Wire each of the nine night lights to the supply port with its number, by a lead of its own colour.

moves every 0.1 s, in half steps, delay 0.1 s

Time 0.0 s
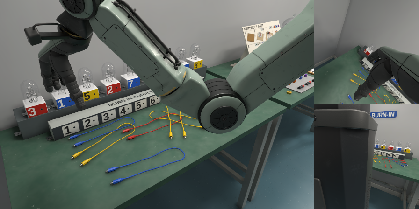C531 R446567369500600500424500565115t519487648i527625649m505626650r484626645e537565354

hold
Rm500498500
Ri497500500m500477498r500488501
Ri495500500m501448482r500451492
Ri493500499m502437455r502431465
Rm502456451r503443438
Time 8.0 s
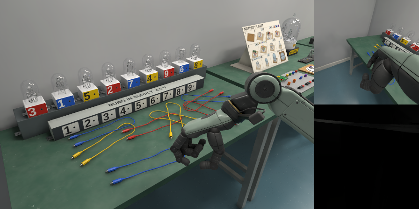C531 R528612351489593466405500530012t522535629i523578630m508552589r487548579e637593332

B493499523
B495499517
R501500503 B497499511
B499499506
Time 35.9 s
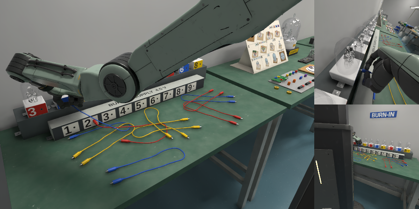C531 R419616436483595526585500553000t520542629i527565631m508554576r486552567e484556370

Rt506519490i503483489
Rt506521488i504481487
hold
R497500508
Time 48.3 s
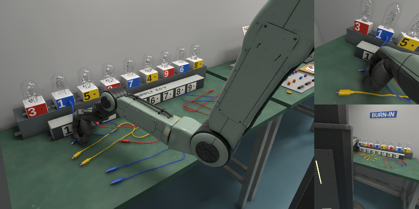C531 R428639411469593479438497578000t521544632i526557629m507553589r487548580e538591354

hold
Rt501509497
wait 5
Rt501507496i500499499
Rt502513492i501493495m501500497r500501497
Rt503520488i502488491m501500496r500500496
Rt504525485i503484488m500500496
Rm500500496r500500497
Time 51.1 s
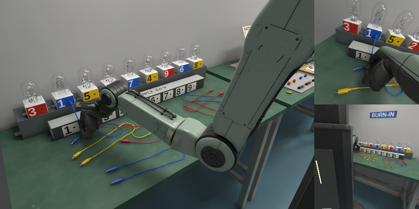C531 R435634413469593482455502589000t522545629i525568631m508553589r487548580e542592351

R517492511499518497500t500494500i499506500
R510494506t500491500i499509500
Rt500490501i499509499
hold
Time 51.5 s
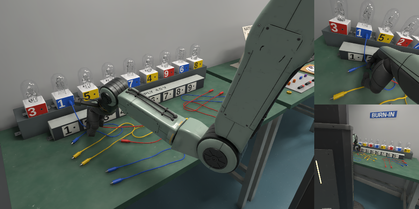C531 R439632415468594485468504595007t522538629i524575631m508553590r487548580e543592350

Rt500497500
R498500499500502500500t500501499i500499500
R495500497501512498500
R487498494501522498500t500502499
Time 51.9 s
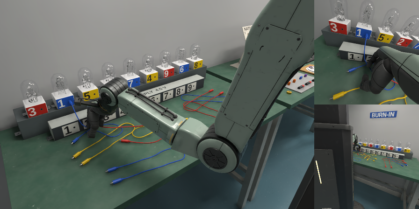C531 R439632415468594485468504595015t522532629i523580630m508553590r487548580e543592350

R478498490500534496500t500505500i500496500
R473498487503544492500t501504499i501497499m500500499r500501499
R468494487504548493500t500499500i500499500m500499500r500501500
R467494488503550492500t500501500i500498500
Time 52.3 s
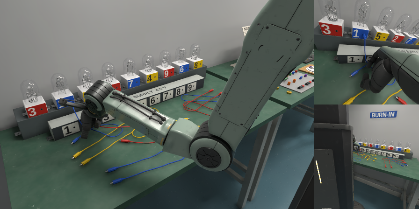C531 R435632414468595495493503600009t522537629i524576630m508553589r487548580e536591351

R469494489500550493500t500502501i500496501
R467498488502548494500t500504500
R462514497502536494500t500504500i501495500
R458530506500522496500i501495500
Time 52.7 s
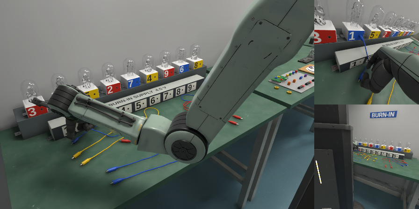C531 R428631412473596508531501595006t522538629i524573631m508552589r487549580e520586352

R471538508499510497500i501495500
R488536504498504499500t500503500i500495500
R501528498497504501500t500504500i500495500
R503522495497506501500t500504500i501495500
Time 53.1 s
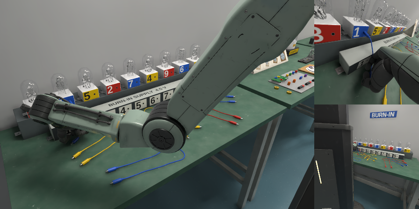C531 R422639413477597511542500591000t522542629i525567631m508552589r487549580e509580354

R506512494500508500500t500504500i501495499
R510504492500512500500t500504500i501495499
R514500490500514500500t500505500
R514500490500514500500i500497499
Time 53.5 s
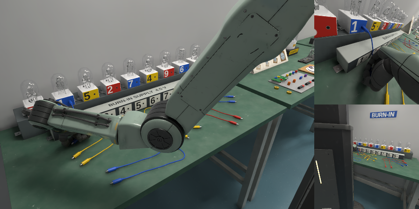C531 R423641412477597512548500588000t523546629i526562631m508552589r487549580e508580354

R511500490498512499500t500505499
R510502492498512499500t500506499
R511502490500514500500
R511502490500514500500t500506499
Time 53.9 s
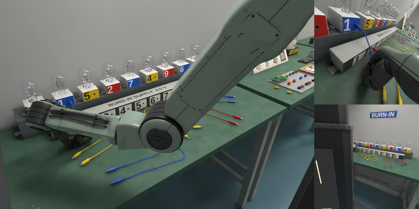C531 R426641410478597515558501581000t522548630i525563632m508552589r487549580e507579353

R511502490500514500500t501505497i501495497r500499499
R510502492500512500500t502512492i503488492m500500497r500500497
R508502495t503519487i504481486m500499496r500500496
R503500499498502499500t504521486i505480486m500500496r500500496
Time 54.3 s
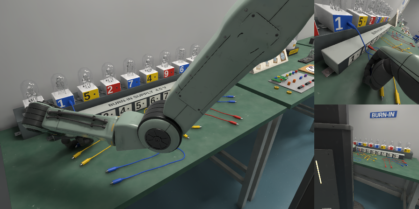C531 R428641408480596517565501576000t522549629i525563631m508552589r487548578e507579352

R500500500m500500496r500500497
Rm500500496r500500497
Rm500500496r500500497
R500498500m500500496r500501497
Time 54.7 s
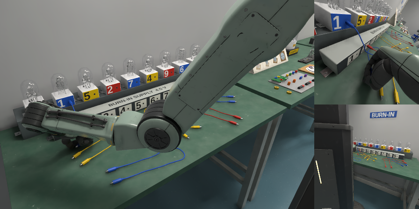C531 R429641408480597516566501575000t522550629i525562631m508552583r487549574e506579353

R499484502m500500496r500501497
R501466503500496500500t504520487i504481487r500500497
R505456508502482501500t503516490i503486490m500500501r500499500
R511452509503464502500t501508495i501493496m500498504r500499506
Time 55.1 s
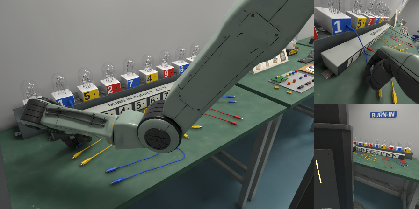C531 R429637408480597516565501576000t522550629i525562631m508552578r487550570e507579353

R518458512502450504500t500497499i499504500m499501510r500498508
R523466512502440504500t500499499i500503500m499501509r500499507
R525476513502436504500t501496500i500505500m500502505r500501505
R522484514501436506500m500501502
